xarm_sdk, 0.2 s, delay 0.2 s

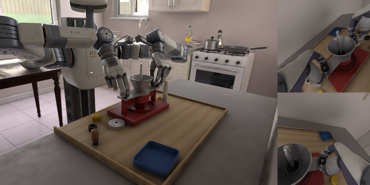R 470 -126 957, 10 22 -97, 89 -46 -1, 22, tips 14 28 124, 24 66 125, 5 65 124, -10 40 61, -21 40 54. L 455 67 955, -7 -23 -97, -96 27 0, 22, tips 15 -29 124, 25 -65 125, 7 -67 125, -10 -40 61, -21 -40 55. Base. Camera 1004 -589 1210, -66 67 -34, 70 71 3
right.set_servo_cartesian([470.1, -126.0, 956.7, -179.6, -14.1, 62.7])
right.set_gripper_position(195)
right.move_thumb(14.0, 28.1, 124.2)
right.move_index(24.1, 65.5, 125.4)
right.move_middle(4.8, 64.8, 124.4)
right.move_ring(-9.7, 39.9, 60.5)
right.move_little(-20.7, 39.9, 54.4)
left.set_servo_cartesian([455.1, 67.4, 955.0, 179.9, -13.9, -105.4])
left.set_gripper_position(192)
left.move_thumb(14.7, -29.1, 123.5)
left.move_index(25.2, -65.0, 125.1)
left.move_middle(6.8, -66.7, 124.7)
left.move_ring(-9.6, -39.9, 60.8)
left.move_little(-20.9, -39.6, 54.6)
base.move(0.0, 0.0, 0.0)

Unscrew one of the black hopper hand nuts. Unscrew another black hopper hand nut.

right.set_servo_cartesian([472.3, -126.5, 955.8, -180.0, -14.0, 109.0])
right.set_gripper_position(70)
right.move_thumb(17.2, 53.9, 115.3)
right.move_index(22.0, 52.2, 121.0)
right.move_middle(6.2, 54.7, 120.5)
right.move_ring(-9.7, 40.5, 57.9)
right.move_little(-21.1, 40.9, 51.5)
left.set_servo_cartesian([454.4, 66.2, 954.1, 180.0, -14.0, -58.9])
left.set_gripper_position(54)
left.move_thumb(19.0, -61.6, 110.0)
left.move_index(21.1, -47.6, 118.6)
left.move_middle(5.5, -49.5, 117.6)
left.move_ring(-9.6, -40.9, 57.4)
left.move_little(-21.1, -40.7, 51.8)
base.move(0.0, 0.1, 0.0)
